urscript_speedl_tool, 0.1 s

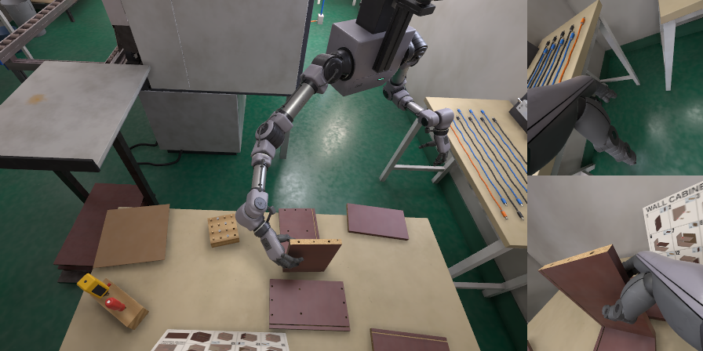R 150 901 356, 87 50 2, 2 0 -100, 42, tips 15 19 124, 23 75 125, 5 75 125, -13 76 122, -34 77 109. L 914 1028 947, -11 98 18, -53 -21 82, 96, tips 15 12 123, 26 -104 125, 5 -106 125, -16 -106 122, -40 -102 103. Base. Camera 1855, 3 79 61, 100 -3 0

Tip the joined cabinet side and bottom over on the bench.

speedl(in_tool([0.002, 0.004, 0.006, 0.00, 0.00, 0.00]), a=5) # right
rq_move(144) # right
set_thumb([0.000, 0.000, 0.000]) # right
set_index([0.000, 0.000, 0.000]) # right
set_middle([0.000, 0.000, 0.000]) # right
set_ring([0.000, 0.000, 0.000]) # right
set_little([0.000, 0.000, 0.000]) # right
speedl(in_tool([0.000, 0.000, 0.000, 0.00, 0.00, 0.00]), a=5) # left
rq_move(0) # left
set_thumb([0.000, 0.000, 0.000]) # left
set_index([0.000, 0.000, 0.000]) # left
set_middle([0.000, 0.000, 0.000]) # left
set_ring([0.000, 0.000, 0.000]) # left
set_little([0.000, 0.000, 0.000]) # left
set_base([0.000, 0.000, 0.00])
